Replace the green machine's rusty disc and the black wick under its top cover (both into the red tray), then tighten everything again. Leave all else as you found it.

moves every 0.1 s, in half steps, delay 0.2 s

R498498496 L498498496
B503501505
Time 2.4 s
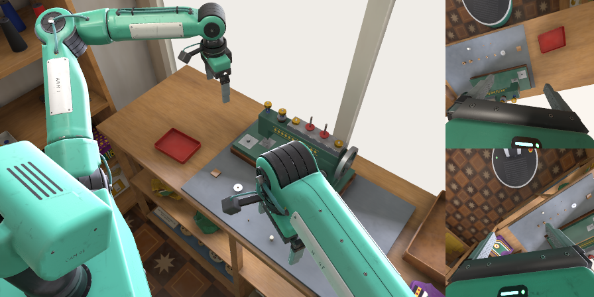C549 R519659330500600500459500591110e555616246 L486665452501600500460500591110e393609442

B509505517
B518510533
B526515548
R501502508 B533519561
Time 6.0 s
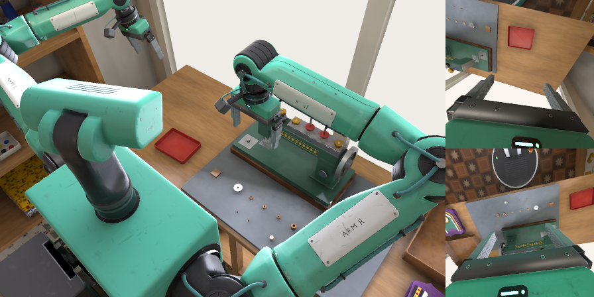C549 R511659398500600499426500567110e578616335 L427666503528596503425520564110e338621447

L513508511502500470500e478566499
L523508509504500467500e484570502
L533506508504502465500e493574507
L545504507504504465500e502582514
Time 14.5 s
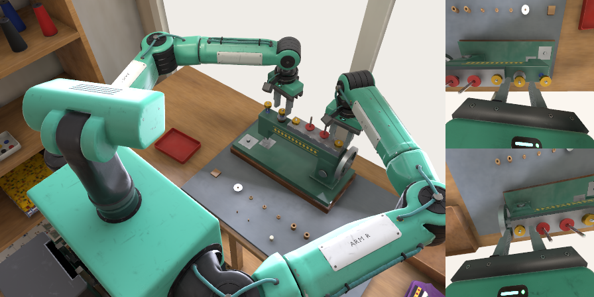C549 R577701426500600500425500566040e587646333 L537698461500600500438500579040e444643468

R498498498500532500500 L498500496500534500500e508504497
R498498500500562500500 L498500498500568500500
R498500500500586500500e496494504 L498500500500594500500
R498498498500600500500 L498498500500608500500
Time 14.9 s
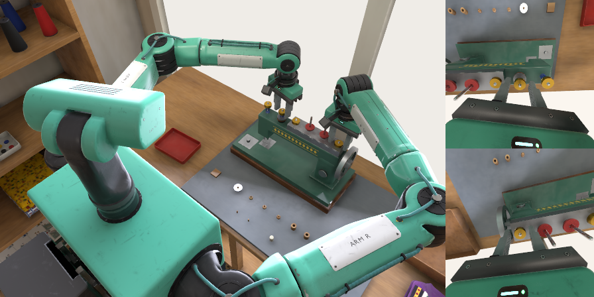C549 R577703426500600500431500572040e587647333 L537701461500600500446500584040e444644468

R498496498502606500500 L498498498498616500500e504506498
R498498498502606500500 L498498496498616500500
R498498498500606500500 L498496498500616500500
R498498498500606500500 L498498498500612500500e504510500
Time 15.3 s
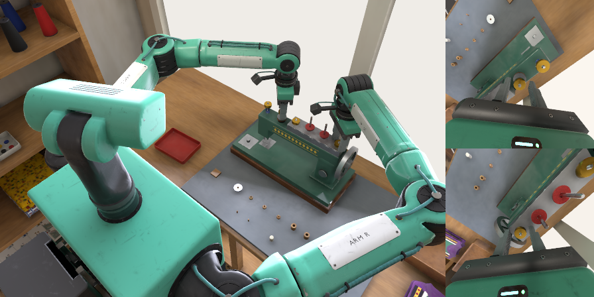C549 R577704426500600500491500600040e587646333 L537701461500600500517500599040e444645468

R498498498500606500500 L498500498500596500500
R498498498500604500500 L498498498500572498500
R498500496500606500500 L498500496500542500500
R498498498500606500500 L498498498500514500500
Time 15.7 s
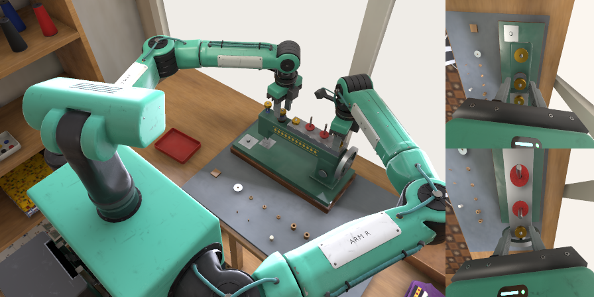C549 R577704426500600500570500572040e587645333 L537701461500600500585500553040e444647468

R498498498500606500500
R498498498500606500500
R498498498500606500500e496494504
R498498498500606500500
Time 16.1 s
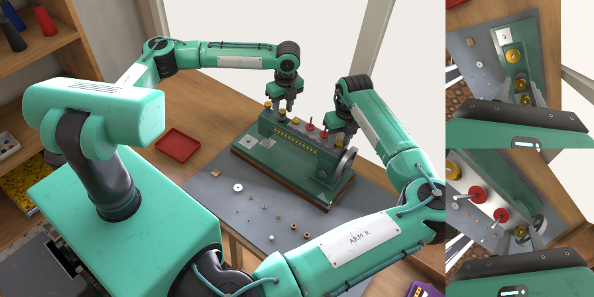C549 R577704426500600500599500514040e587644333 L537701461500600500590500543040e444647468

R498496498502608500500
R498496498500604500500
R500498498500586500500
R498498498500566500500
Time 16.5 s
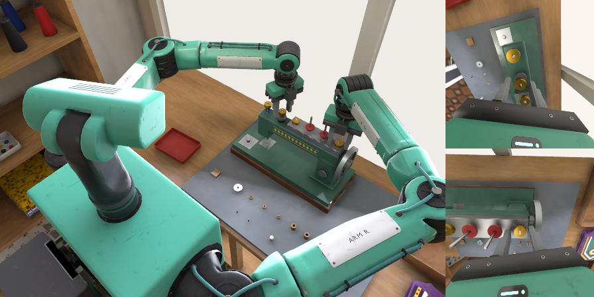C549 R576704426500600500575501434040e586643333 L537701461500600500590500543040e444647468

R498498498500536500500 L498498500
R498498498500514500500
hold
R498498498500500498460 L498498498500500500460
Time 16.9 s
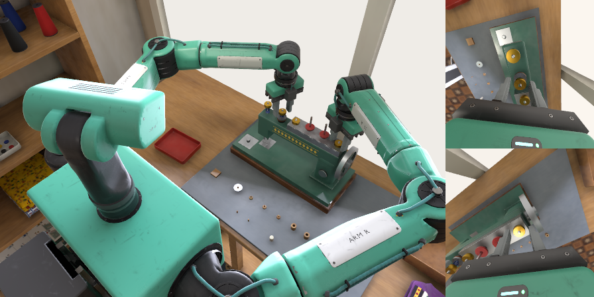C549 R577704426499600500545500411040e586642333 L537701461500600500590500543040e444647468

hold
hold
L498498496
hold
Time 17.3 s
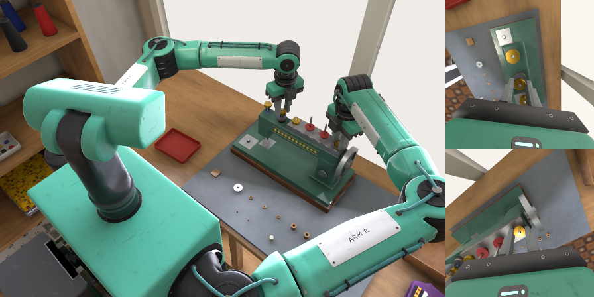C549 R576704426500600500544500410023e586642333 L537701461500600500590500543023e444647468

hold
R498498496500466500500 L498498496500466500500e504496498
R500498496500430500500 L498498496500430500500
R500498496500404500500 L498498496500404500500
R500498496500396500500 L498498496500394500500e504498498
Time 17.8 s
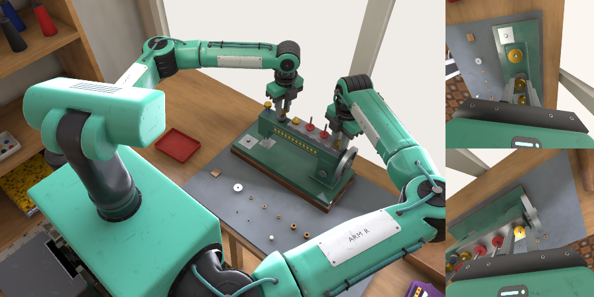C549 R577704426500600500557500418023e586642333 L537701461500600500582500557023e444647468

R500498498500390500500 L498498498502386500500
R500498498500390500500 L498498498502386500500e506496497
R500498498500388500500 L498498498502386500500
R498498500500388500500 L498498498502388500500e509490495
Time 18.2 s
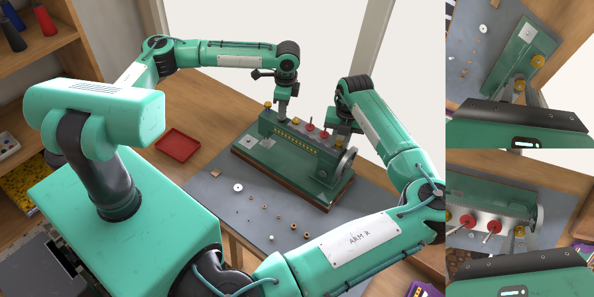C549 R577704426500600500598500479023e587644333 L537701461501600500520500598023e444645468

R498498500500388500500e495502511 L498498498502386500500
R498498500500388498500 L498498498502386500500
R498498500500388498500 L498498498502386500500
R496498500500390500500 L498498498502386500500
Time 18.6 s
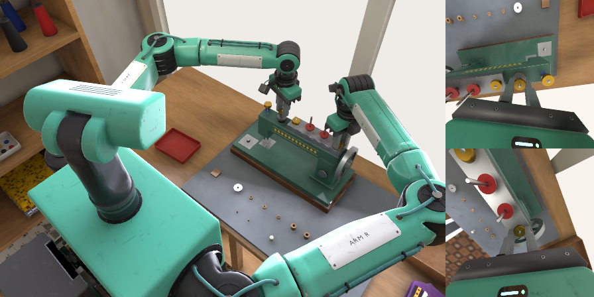C549 R577704426500600500583500555023e587645333 L537701461500600500442500582023e444644468

R496498500500388500500 L498498498502384500500e509492495
R496498500500388500500 L498498498500386500500
R494498501500388500500 L496498498500386500500
R494498499500390500500 L496498498502386500500e508498497
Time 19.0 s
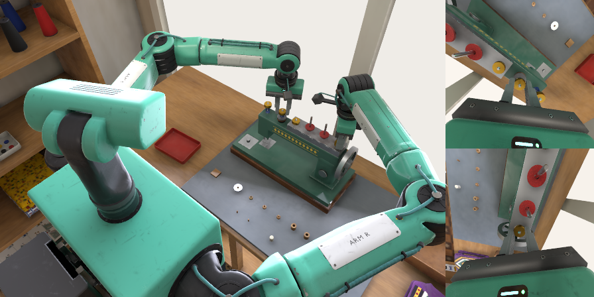C549 R578704426500600500519500598023e587646333 L538701461500600500401500514023e444643468

R494498499500388500500 L496498498502386500500
R494498499500388500500 L496498498500390500500e511490495
R494498497500388500500 L496498498500406500500
R494498497500390498500 L496498498500428500500
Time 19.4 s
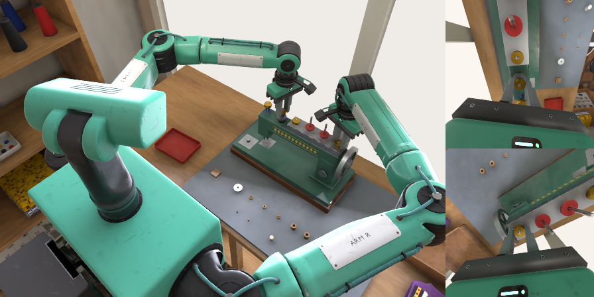C549 R577704426500600500443500582023e587647333 L538701461500600500422500437023e444641468

R494498497500408498500 L496498498500460500500
R494498497498432500511 L496498498500486502511
R494498497498460500500
R496498496
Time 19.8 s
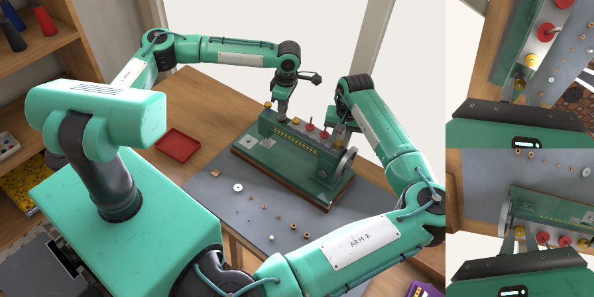C549 R577704427500600501403500525023e587648333 L538701461500600500455500411023e444640467

hold
R500498498500506500500 L500498498500506500500
R500498498500536500500e497492506 L500498498500534498500
R498498498500568500500 L498498498500568498500
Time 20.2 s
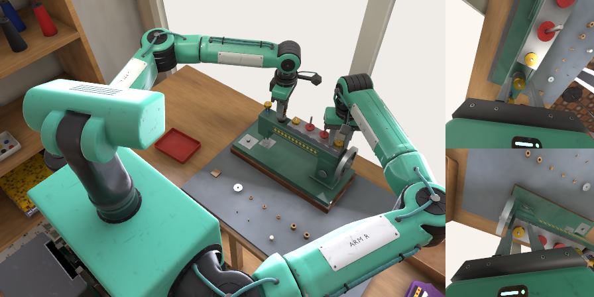C549 R577703426500600500401500515034e587648334 L537701461499600500454499411034e445640467

R498498498500594500500 L496498498500594500500
R498498498500608500500 L498498498500608500500e504510500
R498498498500614500500 L498498500500614500500
R498498498500616500500 L498498498500616500500e504508500
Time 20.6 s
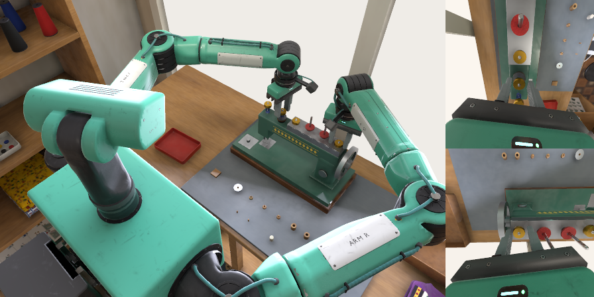C549 R577704426500600500427500569034e587647334 L537701461500600500412500453034e444642468

R498500498500616500500 L498500498500616500500
R498498498500616500500 L498496498500616500500e508504497
R498498498500616500500 L498498498498616500500
R498498498500614498500 L498496498498614500500
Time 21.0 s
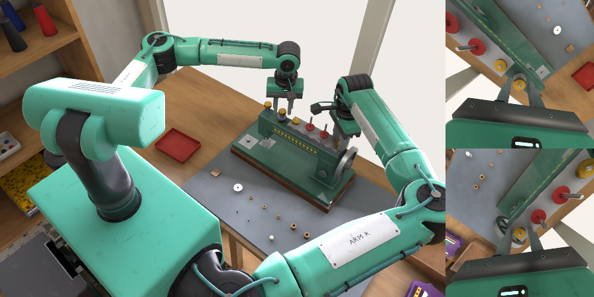C549 R577704426500600500502500600034e586646334 L537701461500600501406500534034e444643468

R500496498500616498500 L498498500500616500500e506510499
R498498498502616500500 L498500500500616500500
R498498498502616500500 L498500498500616500500
R498500496500616500500 L498500496500614500500e508506497
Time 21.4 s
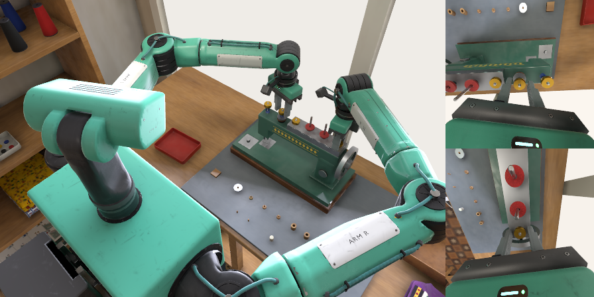C549 R577704426500600499567500574034e586645334 L537700461500600500451500587034e444644468

R498498498500616500500e496494504 L498498498500614500500
R498498498500616500500 L498496498500616500500
R498496498500614500500 L498496498498616500500
R498500498500616500500 L498500498500616500500
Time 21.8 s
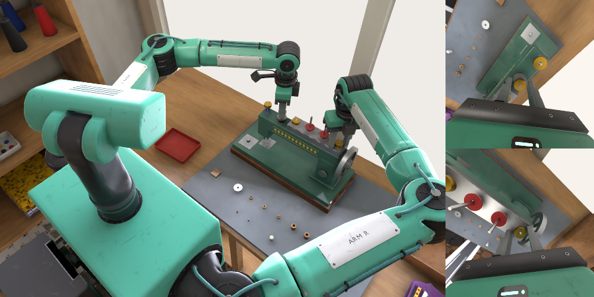C549 R577704426500600500600500500034e586645334 L537701461500600500531500595034e444645468

R500498498502614500500 L498498498500614500500e508504497
R500498498500614500500e496490504 L498498498500616500500
R498498496500614500500 L498498498500614500500
R496498498500616500500 L498498498500614500500
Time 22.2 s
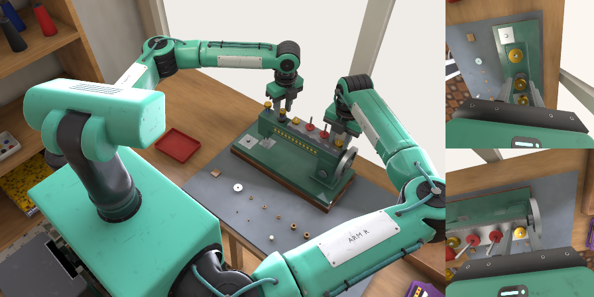C549 R577704426500600500568500427034e586643333 L537701461500600500591500541034e444646468

R498500498500616500500 L498498498498616500500
R500498498500614500500 L498498498498614500500e506504497
R498498498500616500500 L498498498500616500500
R498496498500612500500 L498496498500612498500
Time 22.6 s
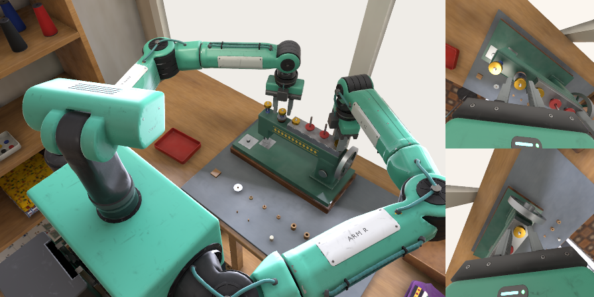C549 R577704426500600500492500400034e586641334 L537701461499600499592500461034e444648468

R498498498500594500500 L498498496498596500500e504508498
R498498498500572500500 L498498498500572500500
R498500498500540500500 L498498498500540500500
hold
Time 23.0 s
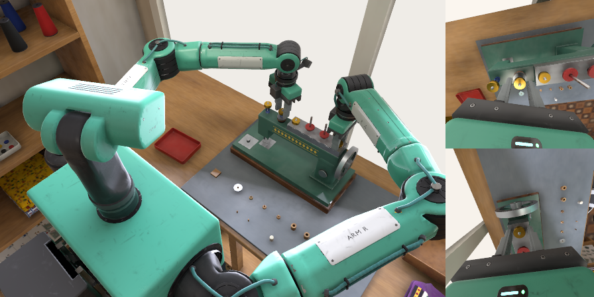C549 R577704426500600500428500431034e586640334 L537700461499600499542500409034e444648468

R498498498500502500500
R498498498500500500466 L498498498500500500466
hold
hold
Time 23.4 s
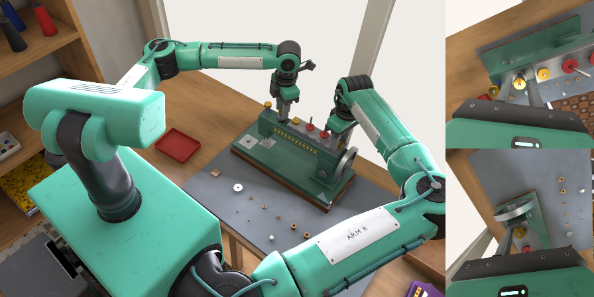C549 R577704426500600500420500440024e586640334 L537700461499600499531500405030e444648468

hold
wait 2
R498498496500466500500 L500498498500464500500
R498498496500430500500e497502506 L500498498502428500500e506500499
R498498496500402500500 L500498498502402500500
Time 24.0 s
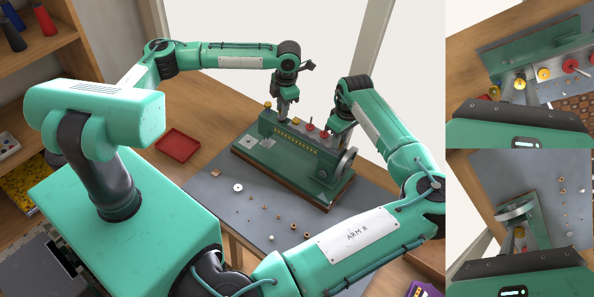C549 R577704426500600500421500439023e586640334 L537700461499600499533500406023e444648468

R496498496500390500500 L498498498502392500500e504492498
R496498496500384500500 L498498500502386500500
R496498496500384500500 L498498500502384500500
R496498496500384498500 L498498500502384500500e508498497
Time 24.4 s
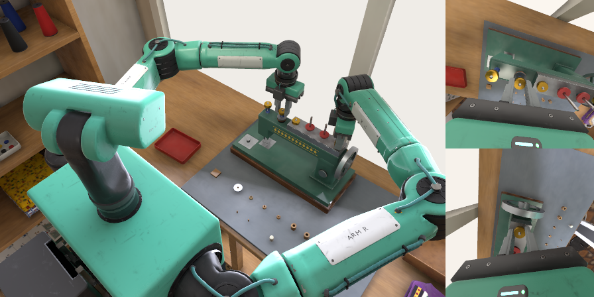C549 R577704426500600500480500402023e586640333 L537700461500600499587500450023e444648468

R498498496500382498500 L498498500502384502500
R498498496500382500500 L496498500502384502500
R498498496498384500500 L496498500502386502500e506498497
R498498496498384500500 L496498500502384502500
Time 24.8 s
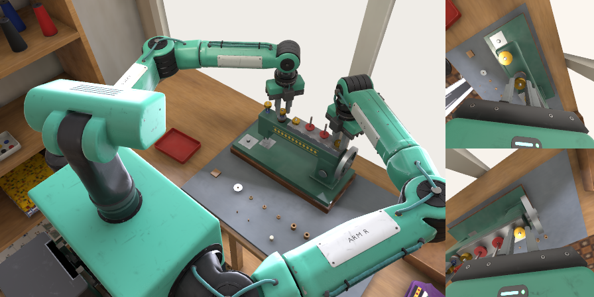C549 R577704426500600500558500419023e586643333 L538700461501600499596500529023e444647468

R498498496500384500500 L496498500502386502500e507492495
R498498496500382500500e498506504 L496498498502384502500
R498498496500384500500 L496498498502384502500
R496498496500384498500 L494498499502384500500
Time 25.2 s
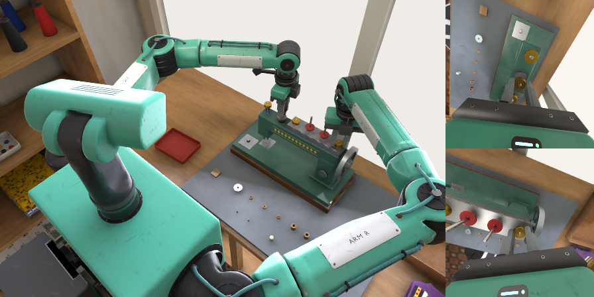C549 R577704426500600500599500488023e587644333 L538700461501600499543500590023e444645468

R496498498500384498500 L494498499500384500500
R496498498500384500500 L494498499500384500500e508498497
R496498496500384500500 L494498497500384500500
R496498496500382498500 L496498496500384500500
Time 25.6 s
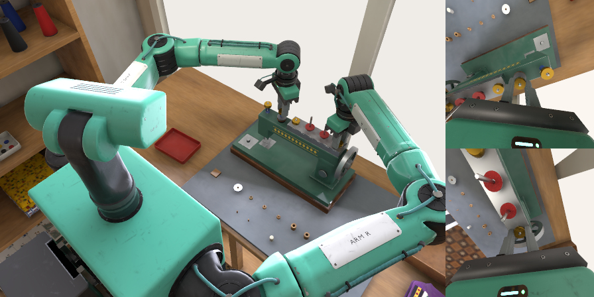C549 R577704426500600500577500564023e587645333 L538700461501600500463500593023e444644468

R496498496500384498500 L496498496500386502500e509496495
R496498496500384500500 L496498496500384502500
R496498496498386500500 L496498496500386500500
R496498496498386500500 L496498496502386500500e508498497
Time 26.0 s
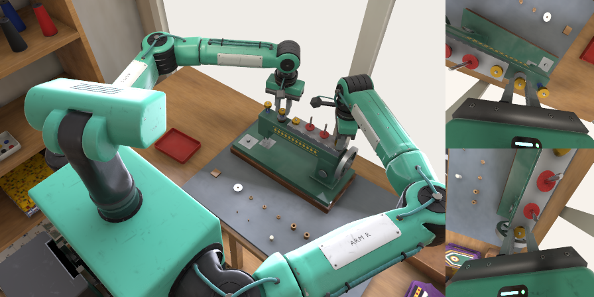C549 R577704426500600500493500600023e587647333 L538700461500600500403500525023e444643468

R496498496500386500500 L496498496502386502500
R496498496500384500500 L498498496500384500500e509492495
R496498496500386500500 L498498496500386500500
R496498496500406500500 L498498496500406500500
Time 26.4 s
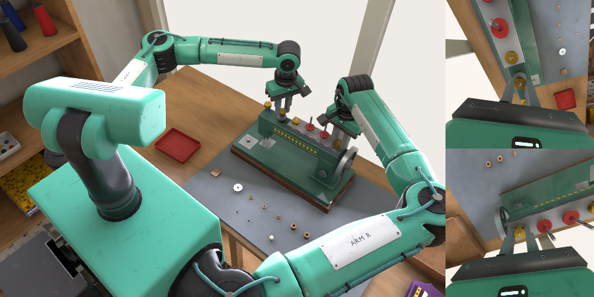C549 R577704426500600501429500571023e587647333 L537700461500600501411500455023e444642468

R496498496498430498511 L498498496500430500511
R496498496500460498500 L498498496500460500500e511494495
R498496498500484500500e497498506
hold
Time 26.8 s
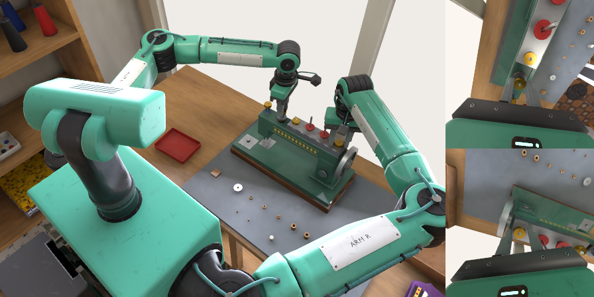C549 R577704426500600500401500517034e587648333 L537700461500600500453500412034e444641468

R500498500500506500500 L500498500500506500500
R498500498500536500500 L498500500500534500500
R498498498500568500500 L498498498500568500500
R498498498500594500500 L498498498500596500500
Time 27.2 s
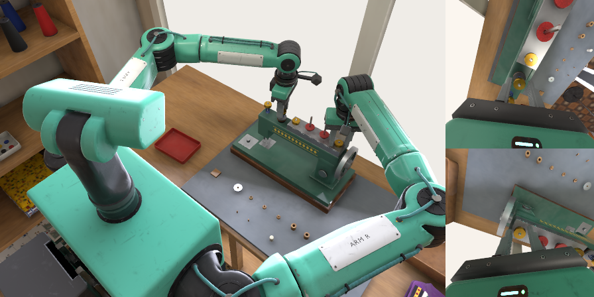C549 R577704426500600500402500517034e587648333 L537700461500600500452500412034e444639467

R498498498500608500500 L498498498500608500500
R498498498500614500500e495494509 L498498498500614500500e504510500
R498498498500616500500 L498500498500616500500
R498498498502616500500 L498498498500616500500e504508500
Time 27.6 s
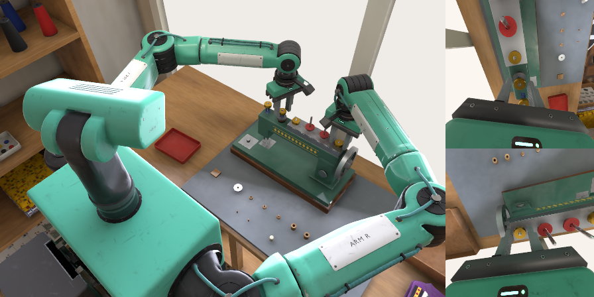C549 R577704426500600500435500576034e587648333 L537700461500600500407500462034e444642468

R498498498502616500500 L498498498498614500500
R498498498500616500500 L498496498498614500500e508504497
R498498498500614500500 L498500498500614500500
R498496498500616500500 L498498500500616500500
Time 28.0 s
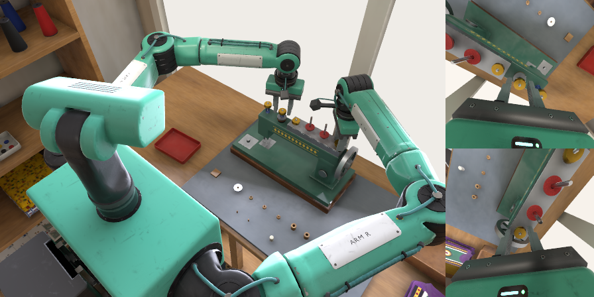C549 R577704426500600500512500599034e587646333 L538700461500600500409500543034e444643468

R498496498500616500500e497492506 L498496500500616500500e506510499
R498498498500616500500 L498498498500616500500
R498498498500616500500 L498498496500616500500e506504497
R498500498500616500500 L496500498500616500500
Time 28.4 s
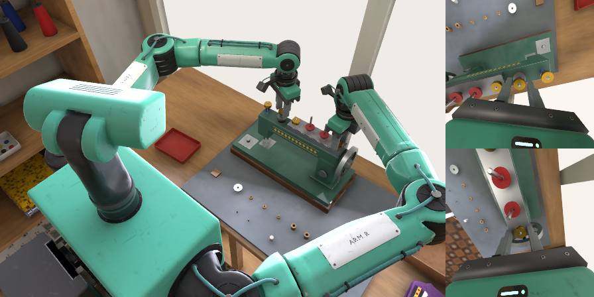C549 R577704426500600500581500559034e587645333 L538700461501600500470500595034e444644468

R498498498500614500500 L498498498500616500500
R498496498502616500500e497490506 L498498498498616500500e508508499
R498498498502616500500 L498498498500614500500
R498498498500616500500 L498496498500614500500
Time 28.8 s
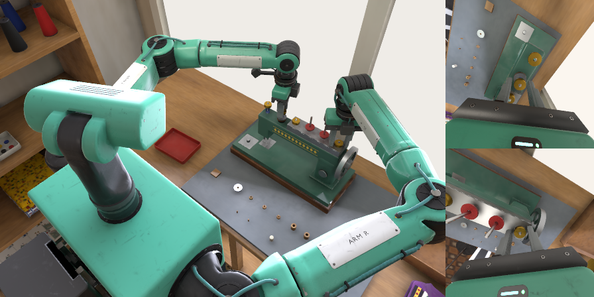C549 R577704426499600500598500480034e586645334 L537700461500600500550500586034e444646468

R498500498500616500500 L498500496500616500500e508508497
R498498500500614500500 L500500498500616500500
R498498498500616500500 L498498498500616500500
R498498498500616500500 L498498498498616500500e506504497
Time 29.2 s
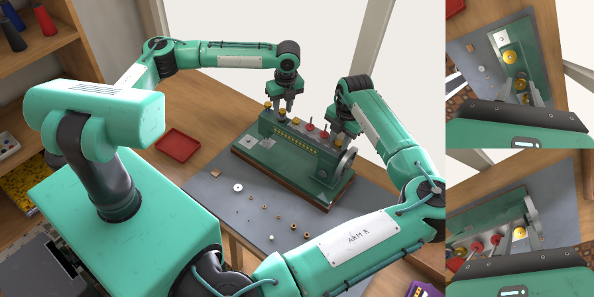C549 R577704426500600500552500414034e586643333 L537700461500600500597500522034e444647468

R498498498500614500500 L498498498498616500500
R498498498500614500500 L498498498500616500500
R498498498500612500500e495490507 L498498498500612500500e506506497
R498496498500596500500 L498498498500594498500
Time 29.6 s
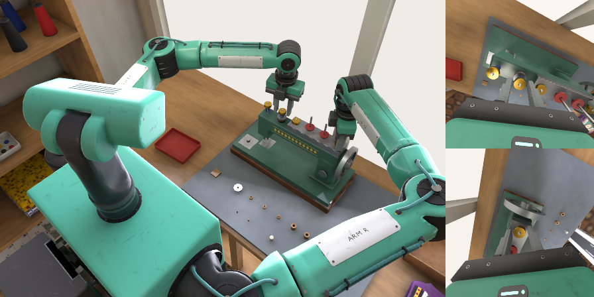C549 R577704426500600500463500407034e586641333 L537700461499600499576500435034e444648468

R498496498500572500500 L498496498500572498500
R498498498500540500500 L498498498500540500500
hold
R500498498500502500500 L498500498500502500500
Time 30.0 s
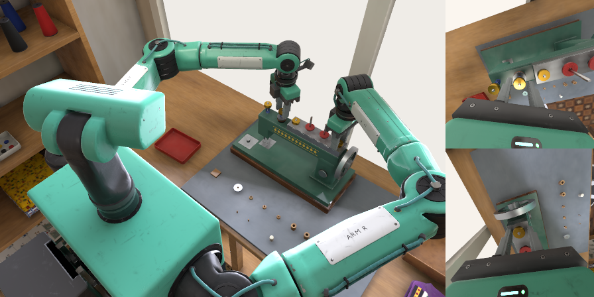C549 R577704426500600500422500438034e586639334 L537700461500600500534500406034e444648468

R500498498500500500466 L498498498500500500466
hold
hold
hold
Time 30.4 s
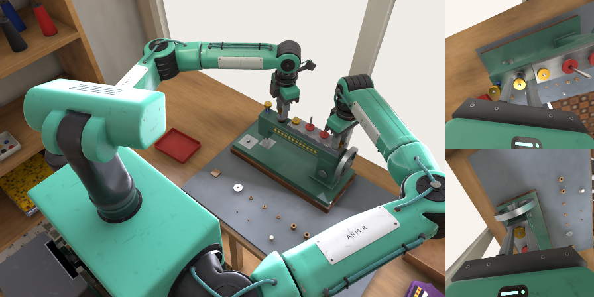C549 R577704426500600500420500440023e586639334 L537700461499600500532500405024e444648468

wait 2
R496498496500466500500 L498498498500466500500e504498498
R496498496500428500500 L498498498500430500500
R496498496500402500500 L498498498500402500500
R496498496500390500500 L498498498502390500500e504498498
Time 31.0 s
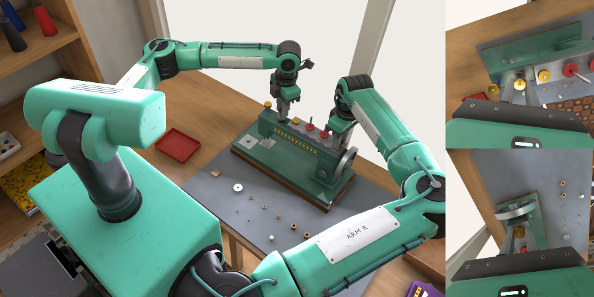C549 R577704426500600500430500428023e586639334 L537700461499600500546500411023e444648468

R496498496500384500500 L498498498502386500500
R496498496500384500500 L498498498502386500500
R496498496500382500500 L498498498502384500500e506496497
R496498498500384500500 L498498498502384500500
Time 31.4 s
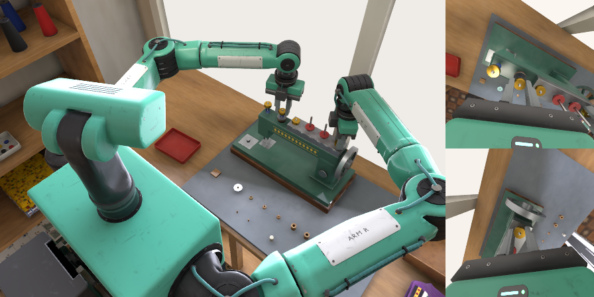C549 R577704426500600500511500401023e586642333 L537700461500600499598500479023e444648468

R496498498500384500500 L498498498502384500500
R496498496500384500500 L496498498502384500500e508496497
R496498496500384500500 L496496498500386500500
R496498496500384500500e497502508 L496496498500386500500
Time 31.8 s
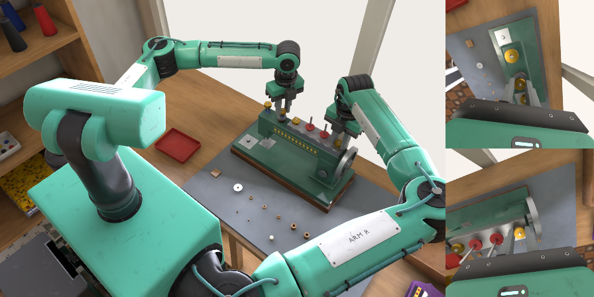C549 R577704426500600500574500433023e586643333 L538700461501600500587500549023e444647468

R496498496500384500500 L496496498500384500500
R496498496500384498500 L496498498500384500500e508498497
R496498496500384498500 L496498498500384502500
R496498496500384500500 L496496498502384502500e507494495
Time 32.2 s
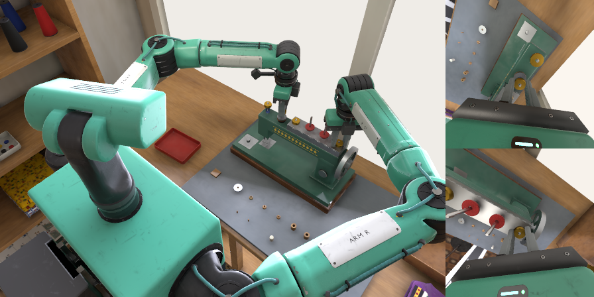C549 R577704426500600500598500519023e587644333 L538700461501600500513500599023e444645468

R496498496500386500500 L496496498502386500500
R496498496500384500500 L496496498502384500500e508496497
R496498496498384500500 L496496498500384500500
R496498496500386498500 L496496498500386500500e511490495
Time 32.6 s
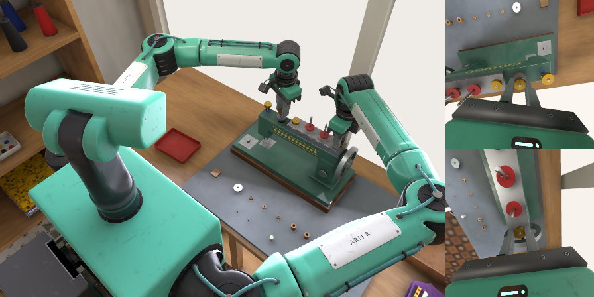C549 R577704426500600500561500579023e587645333 L538700461501600500444500583023e444644468

R496498496500386498500 L496496496502386500500
R496498496498384500500 L496496496502384500500
R496498496498382500500 L496496496500384500500e510498497
R496498496500384500500 L496496496500384500500
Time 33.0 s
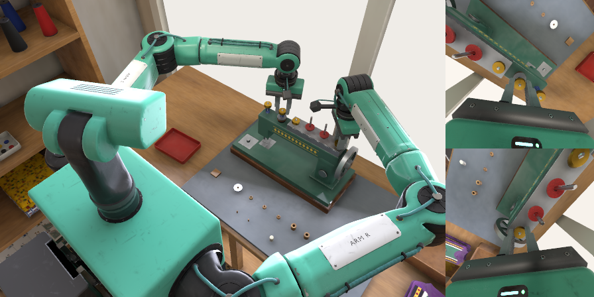C549 R577704426500600500474500596023e587647333 L538700461500600501400500505023e444642468

R496498496500384500500 L496496496500384500500e511492495
R496498496498388500500 L498496498500388500500
R496498496500404500500 L498496498500404500500
R496498496500428498511 L498496498500428500511
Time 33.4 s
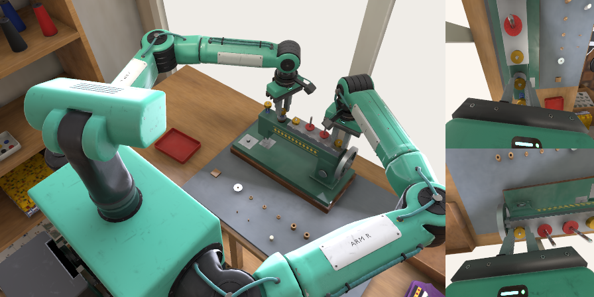C549 R577704426500600500416500555023e587647333 L537700461500600500422500438023e444641468

R496498496500460498500 L498496498500460500500
R498498496498484500500 L498498498500484500500
hold
R500500500500506500500 L498500498500506500500
